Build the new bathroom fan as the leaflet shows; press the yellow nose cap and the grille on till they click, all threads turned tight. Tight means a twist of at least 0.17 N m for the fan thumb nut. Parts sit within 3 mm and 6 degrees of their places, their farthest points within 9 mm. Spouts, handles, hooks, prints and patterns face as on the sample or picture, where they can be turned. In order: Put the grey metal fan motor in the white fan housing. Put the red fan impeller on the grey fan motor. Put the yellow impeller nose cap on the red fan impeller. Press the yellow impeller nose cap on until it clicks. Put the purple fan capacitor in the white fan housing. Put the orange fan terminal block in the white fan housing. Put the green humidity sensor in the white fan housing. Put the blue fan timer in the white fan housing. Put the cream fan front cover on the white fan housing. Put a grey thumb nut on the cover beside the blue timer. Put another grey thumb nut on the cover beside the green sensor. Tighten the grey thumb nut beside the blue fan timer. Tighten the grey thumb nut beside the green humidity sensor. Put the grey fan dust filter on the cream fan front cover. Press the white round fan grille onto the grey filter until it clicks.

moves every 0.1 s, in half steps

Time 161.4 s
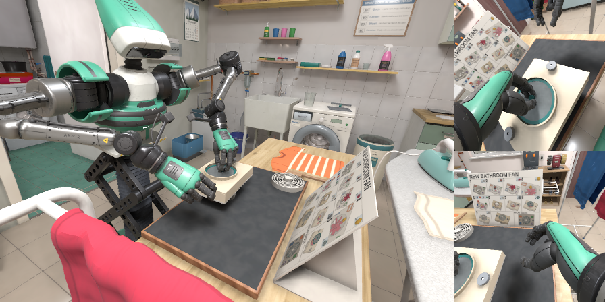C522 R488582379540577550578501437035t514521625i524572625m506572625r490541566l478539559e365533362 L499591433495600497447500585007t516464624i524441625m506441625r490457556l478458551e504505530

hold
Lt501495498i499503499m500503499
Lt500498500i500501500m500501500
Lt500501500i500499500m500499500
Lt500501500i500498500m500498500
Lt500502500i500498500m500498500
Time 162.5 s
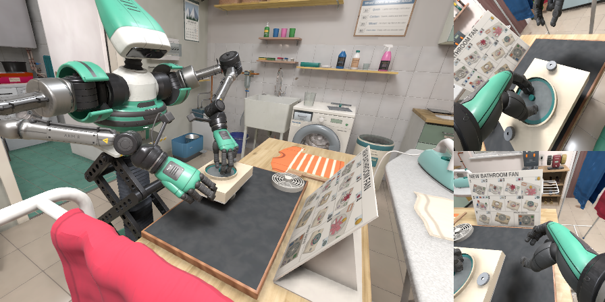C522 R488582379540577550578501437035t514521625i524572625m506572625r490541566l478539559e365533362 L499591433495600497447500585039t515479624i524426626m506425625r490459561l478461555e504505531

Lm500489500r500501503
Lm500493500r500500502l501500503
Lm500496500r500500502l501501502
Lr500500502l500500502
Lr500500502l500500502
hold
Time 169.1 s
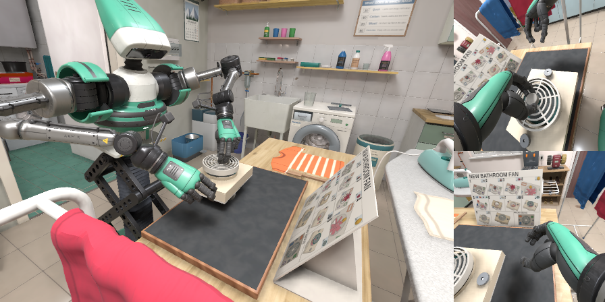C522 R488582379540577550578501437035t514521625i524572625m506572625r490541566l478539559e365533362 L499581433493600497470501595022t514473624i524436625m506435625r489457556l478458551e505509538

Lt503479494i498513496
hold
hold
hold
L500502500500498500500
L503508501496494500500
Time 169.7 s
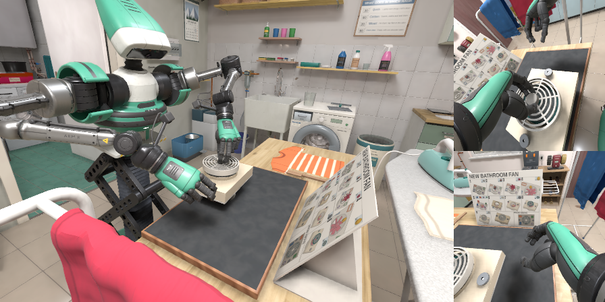C522 R488582379540577550578501437035t514521625i524572625m506572625r490541566l478539559e365534362 L499581433493600496469501595022t514473624i525436625m506435625r489457556l478458551e505509538

L501510502496492500500
L500510500
L500510500t504480494i497512496m500507497
L500510500
L500510500
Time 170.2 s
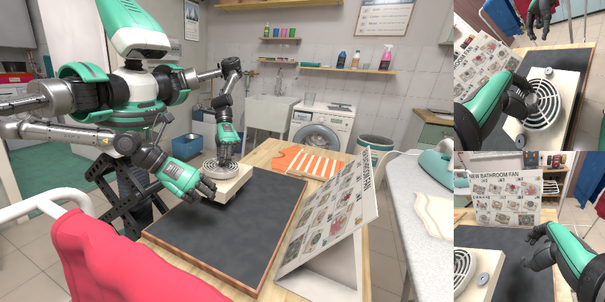C522 R488582379540577550578501437035t514521625i524572625m506572625r490541566l478539559e365534362 L499584433493600494466503594023t515473624i524436625m506435625r489457556l478458551e506511539

L500512500
L500512500t503478493i498513495m500508497
hold
L500502500
Lt503476492i498514496m500509497
Lt504475491i498515495
hold
L498504501t503476492i498514495
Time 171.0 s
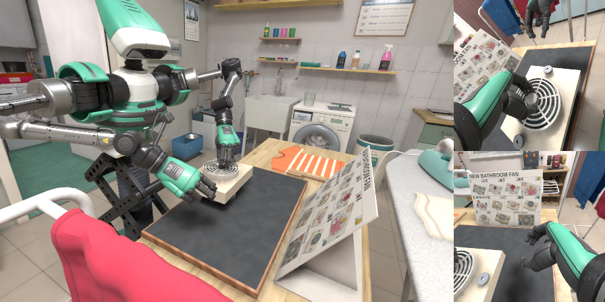C522 R488582379540577550578501437035t514521625i524572625m506572625r490541566l478539559e365534362 L499586433493600494466503594022t515473624i524436625m507435625r489457556l478458551e506512538

L498510501
L500514500
L500518500
L498520501t503477493m499508497
L498526501t503476492i498512496m499511495
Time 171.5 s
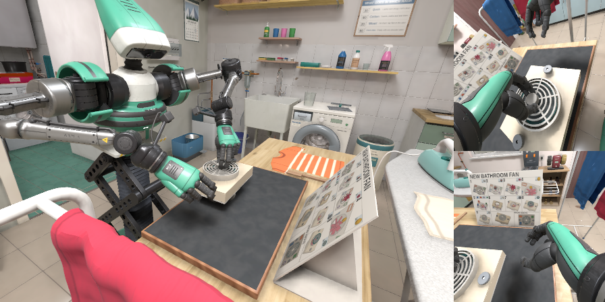C522 R488582379540577550578501437035t514521625i524572625m506572625r490541566l478539559e365534362 L499587433493600494466504594022t515473624i524436625m506435625r489457556l478458551e506512538

L500530500501500502500
L500536500t503474491m500512495e505510493
L498540501t503471490i497514496m500513495
L502502499t504468489i497515495m499514495
Lm499514494
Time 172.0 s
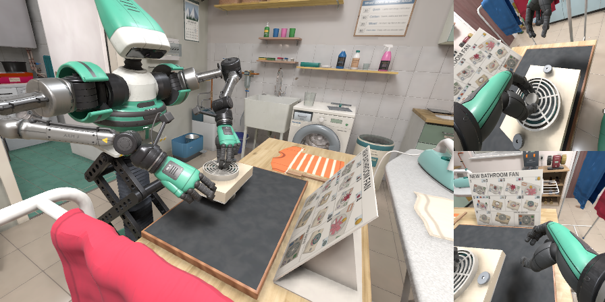C522 R488582379540577550578501437035t514521625i524572625m506572625r490541566l478539559e365533362 L500586433492600495466502594022t515474624i524437625m506436625r489457556l478458551e506512537

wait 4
L502500499t503470489i498513495m500512495
hold
hold
hold
L500500500
hold
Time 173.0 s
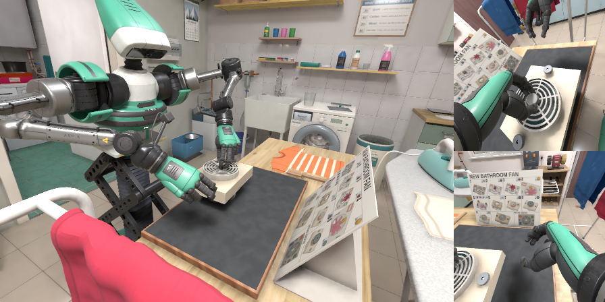C522 R488582379540577550578501437035t514521625i524572625m506572625r490541566l478539559e365533362 L500586433493600494466503594022t515474624i524437625m507436625r489457556l478458551e506512538

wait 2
Lt503474491i498511496m499511495
L500502500t501489498i499505499m500505499
L498504501t500501500i500499500m500499500
Lt500501500i500499500
Lt500502500i500498500m500498500
Lt500502500i500498500m500498500
Lt500504500i500495500m500495500r500500501
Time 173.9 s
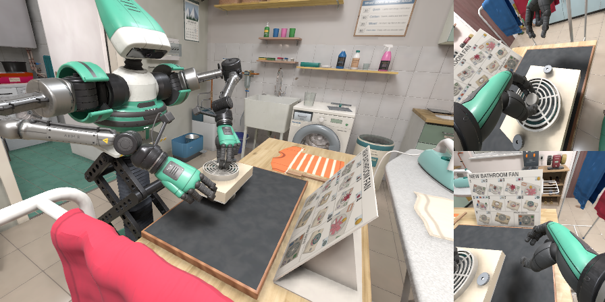C522 R488582379540577550578501437035t514521625i524572625m506572625r490541566l478539559e365533362 L500587433493600494466503594027t515476624i524434625m507434625r489457556l478458551e506512538

R500500500 Lt500508500i500492500m500490500r500502503l500500503
Lt500509500m500489500r500502506l500501504
Lt501507500m500490500r500501504l501502506
Lt500500501i499498500m500493501
Lm500497501r500500502l500500502
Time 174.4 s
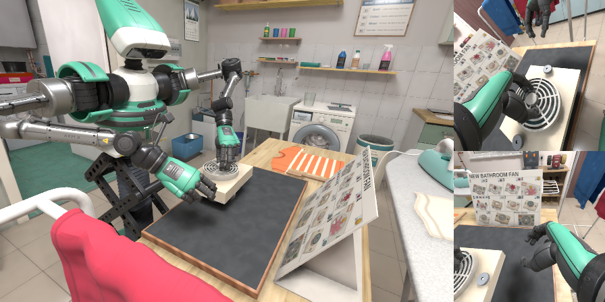C522 R488582379540577550578501437035t514521625i524572625m506572625r490541566l478539559e365533362 L499587433493600494466503594043t515482624i524426625m506423624r490459561l478460557e506512538

Lt501497501i499501500r500501505l501501503
L500500500t501492499i500504500m500503500r500500503l501500501
Lt501488497i500506499m500506499r500499498l501500498
L500496500t501491498i500503499m500505499r500500497l501500497
L500490500t501498500i500501500m500502500r500500497l501500497
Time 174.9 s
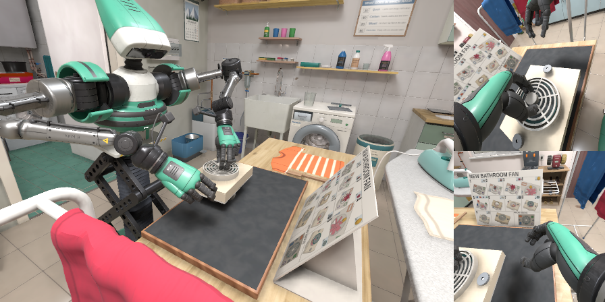C522 R488582379540577550578501437035t514521625i524572625m506572625r490541566l478539559e365533362 L499586433492600494466503594031t515475623i523431624m506427624r490459562l479460556e506512538

L508468507496494502500r500500497l500500498
L520448519494488506500t500507501i500495501m500498501r500500502l500500502
L540454544489478513500
L560474567485468518500l500500502e480518596
L571490579481464520500t500502500r500500502l500500502e472528602
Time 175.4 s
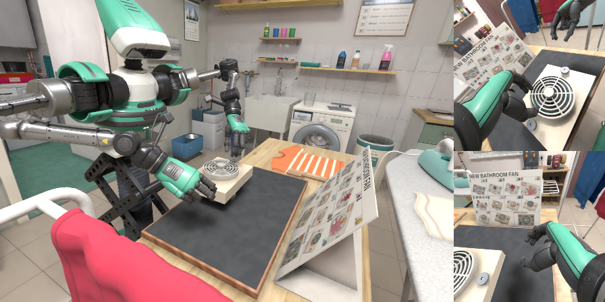C522 R488582379540577550578501437035t514521625i524572625m506572625r490541566l478539559e365533362 L510577444485597482448508585040t515481624i523426625m506425625r490460564l478461558e503513553

L574498580479462521500r500500502
L573498578482462521500r500500502
L571500579482464521500
L571500579481464520500r500500501
L572500581482462521500
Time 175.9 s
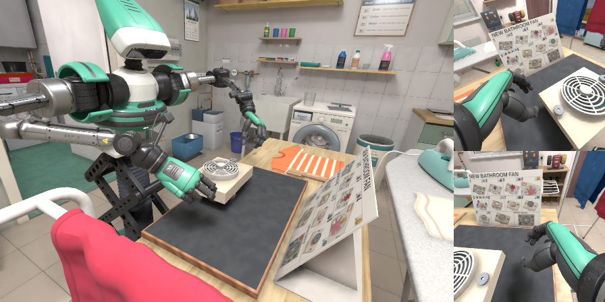C522 R488582379540577550578501437035t514521625i524572625m506572625r490541566l478539559e365533362 L529577465477588457420508560040t515481624i523426625m506425625r490460566l478461559e492524577

L571498579482462521500
L570500578483462519500
L564500570485466518500
L553500558487472514500
L533500534491484509500
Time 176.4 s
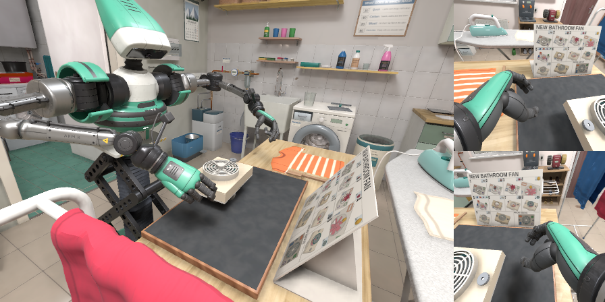C522 R488582379540577550578501437035t514521625i524572625m506572625r490541566l478539559e365533362 L546576483480576438405501532040t515481624i523426625m506425625r490460566l478461559e482531587

L512500514497494504500
hold
hold
L499498498
hold
hold
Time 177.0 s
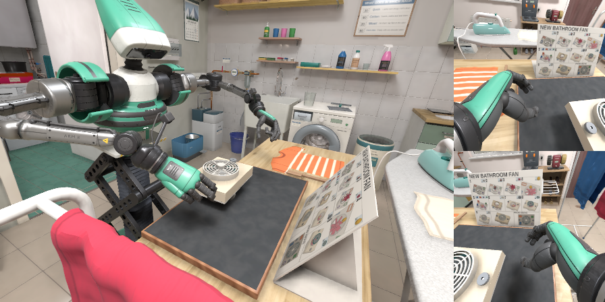C522 R488582379540577550578501437035t514521625i524572625m506572625r490541566l478539559e365533362 L546576484480576438405500531040t515481624i523426625m506425625r490460566l478461559e482531588

L499498498
hold
hold
hold
hold
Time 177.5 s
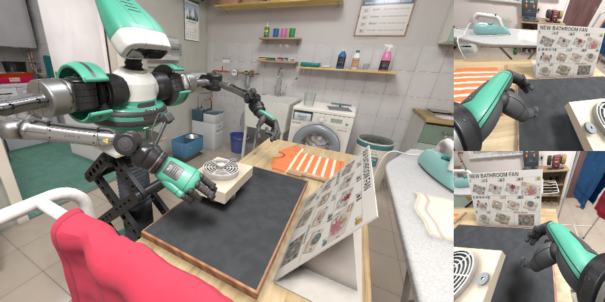C522 R488582379540577550578501437035t514521625i524572625m506572625r490541566l478539559e365533362 L546576483480576438405500531040t515481624i523426625m506425625r490460566l478461559e482531588

hold
hold
hold
hold
hold
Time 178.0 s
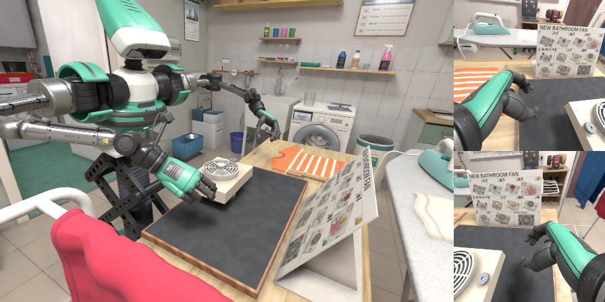C522 R488582379540577550578501437035t514521625i524572625m506572625r490541566l478539559e365533362 L546576483480576438405500531040t515481624i523426625m506425625r490460566l478461559e482531588

done
